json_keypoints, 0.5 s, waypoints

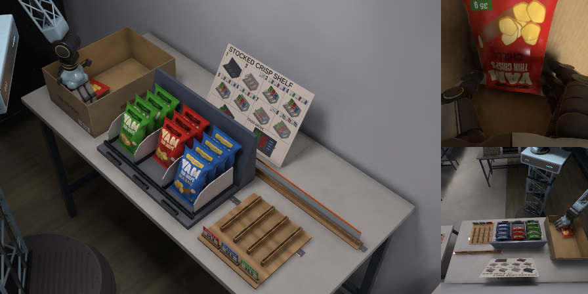R 245 500 1, -8 6 -100, 66 -74 -9, 131, tips 0 -77 177, 30 77 178, 0 77 179, -30 77 178. Base. Camera 553 -1256 1472, 11 69 -72, 99 -16 0
{"arm": {"points": [254.1, 493.1, 120.7, 195.2, 556.2, 8.4, 294.8, 444.1, -5.8], "thumb": [0.0, -77.3, 176.5], "index": [30.3, 76.9, 178.1], "middle": [0.0, 76.6, 178.6], "ring": [-30.3, 76.9, 178.0]}, "base": [0.0, 0.0, 0.000]}

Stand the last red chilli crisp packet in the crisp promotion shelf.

{"arm": {"points": [246.6, 505.7, 112.6, 195.3, 552.4, -7.6, 298.4, 458.5, -7.2], "thumb": [0.0, -69.4, 177.2], "index": [30.3, 71.4, 178.5], "middle": [0.0, 72.8, 178.8], "ring": [-30.3, 72.9, 178.9]}, "base": [-0.1, 0.0, 0.000]}
